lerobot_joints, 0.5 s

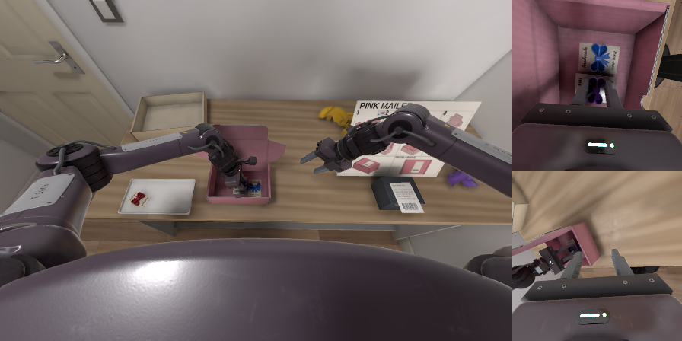R joints 57 70 -69 113 -59 4 149, 447 -192 1022, 13 50 -86, -31 -80 -51, 55. L joints 62 32 -89 90 -63 -14 49, 442 55 887, -1 -26 -97, -100 1 1, 30. Torso joints 859. Base. Head 0 60. Camera 123 -2 1553, 50 0 -87, 0 -100 0
{"right_j1.pos": 57.2, "right_j2.pos": 70.0, "right_j3.pos": -69.4, "right_j4.pos": 112.8, "right_j5.pos": -59.2, "right_j6.pos": 4.3, "right_j7.pos": 148.5, "right_grip.pos": 50, "left_j1.pos": 61.7, "left_j2.pos": 32.5, "left_j3.pos": -89.2, "left_j4.pos": 89.9, "left_j5.pos": -62.6, "left_j6.pos": -13.9, "left_j7.pos": 49.4, "left_grip.pos": 27, "t1.pos": 858.8, "forward.pos": 0.0, "left.pos": 0.0, "turn_left.pos": 0.0, "pan.pos": 0.1, "tilt.pos": 60.0}

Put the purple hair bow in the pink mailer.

{"right_j1.pos": 57.2, "right_j2.pos": 70.0, "right_j3.pos": -69.4, "right_j4.pos": 112.8, "right_j5.pos": -59.2, "right_j6.pos": 4.4, "right_j7.pos": 148.5, "right_grip.pos": 50, "left_j1.pos": 59.9, "left_j2.pos": 31.6, "left_j3.pos": -90.1, "left_j4.pos": 87.1, "left_j5.pos": -59.8, "left_j6.pos": -14.4, "left_j7.pos": 46.9, "left_grip.pos": 25, "t1.pos": 858.7, "forward.pos": 0.0, "left.pos": 0.0, "turn_left.pos": 0.0, "pan.pos": 0.1, "tilt.pos": 59.9}
